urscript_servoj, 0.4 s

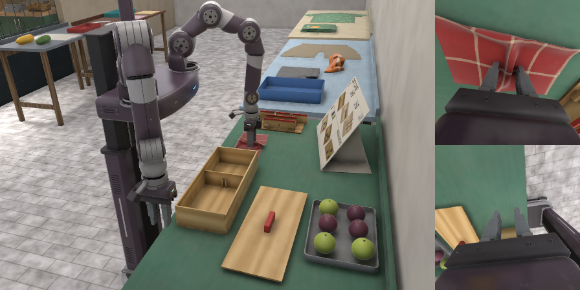R joints 56 42 26 98 1 13 -147, 267 -494 138, 1 -1 -100, -100 -1 -1, 30. L joints 18 49 53 83 0 -5 -17, 325 275 14, 0 0 -100, -3 100 0, 38. Torso joints 851. Base. Camera 729 -1245 809, -31 83 -46, 94 33 -4
servoj([0.9757, 0.7372, 0.4617, 1.7029, 0.0152, 0.2282, -2.5729]) # right
rq_move(174) # right
servoj([0.3195, 0.8586, 0.9286, 1.4430, 0.0014, -0.0896, -0.2921]) # left
rq_move(152) # left
set_torso([0.851])
set_base([0.000, 0.000, 0.0000])

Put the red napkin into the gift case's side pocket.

servoj([0.9746, 0.7357, 0.4614, 1.7040, 0.0135, 0.2290, -2.5703]) # right
servoj([0.3144, 0.8718, 0.9196, 1.4284, 0.0153, -0.0768, -0.3014]) # left
rq_move(206) # left
set_base([0.000, 0.000, 0.0001])
